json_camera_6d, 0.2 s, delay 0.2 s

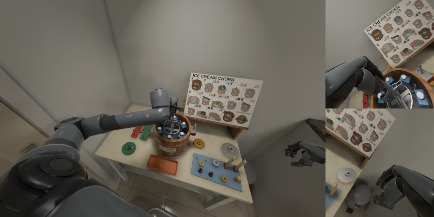R 568 220 475, 1 73 68, 40 -62 67, 26, tips 16 25 123, 25 68 125, 6 68 125, -13 40 66. L 60 21 630, 10 68 73, -34 72 -61, 0, tips 16 -36 123, 24 -57 126, 6 -50 123, -14 -43 56. Base. Camera 746, 0 -74 -67
{"right": {"position": [0.568, 0.220, 0.475], "rotation": [-0.916, -0.266, 0.300, 0.401, -0.624, 0.671], "gripper": 0.026, "thumb": [0.016, 0.025, 0.123], "index": [0.025, 0.068, 0.125], "middle": [0.006, 0.068, 0.125], "ring": [-0.013, 0.040, 0.066]}, "left": {"position": [0.060, 0.021, 0.630], "rotation": [0.936, 0.182, -0.302, -0.337, 0.715, -0.613], "gripper": 0.000, "thumb": [0.016, -0.036, 0.123], "index": [0.024, -0.057, 0.126], "middle": [0.006, -0.050, 0.123], "ring": [-0.014, -0.043, 0.056]}, "base": [0.000, 0.000, 0.000]}

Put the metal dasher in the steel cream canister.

{"right": {"position": [0.568, 0.220, 0.474], "rotation": [-0.916, -0.266, 0.300, 0.401, -0.624, 0.671], "gripper": 0.026, "thumb": [0.017, 0.026, 0.123], "index": [0.025, 0.068, 0.124], "middle": [0.006, 0.068, 0.125], "ring": [-0.013, 0.040, 0.066]}, "left": {"position": [0.060, 0.065, 0.671], "rotation": [0.936, 0.182, -0.302, -0.337, 0.716, -0.612], "gripper": 0.000, "thumb": [0.021, -0.058, 0.115], "index": [0.022, -0.036, 0.116], "middle": [0.006, -0.050, 0.123], "ring": [-0.013, -0.043, 0.056]}, "base": [0.000, 0.000, 0.000]}
